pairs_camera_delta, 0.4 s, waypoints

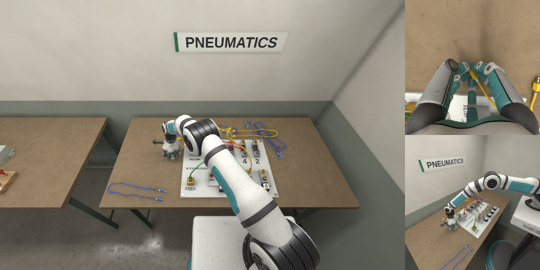R -199 131 1081, -10 69 72, 82 -36 46, 18, tips 0 -16 146, 11 -2 146, 11 13 146, -12 14 146, -13 -2 146. Base. Camera 933, 0 -64 -77

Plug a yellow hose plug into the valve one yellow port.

position x=+2 y=-6 z=-8 rotation rx=+0.0 ry=+0.2 rz=-0.2 grip=-16 thumb thumb_x=+0 thumb_y=+10 thumb_z=-5 index index_x=-12 index_y=+0 index_z=-6 middle middle_x=-9 middle_y=-7 middle_z=-5 ring ring_x=+9 ring_y=-8 ring_z=-6 little little_x=+13 little_y=+0 little_z=-7 | base forward=+0 left=+0 turn_left=+0.0
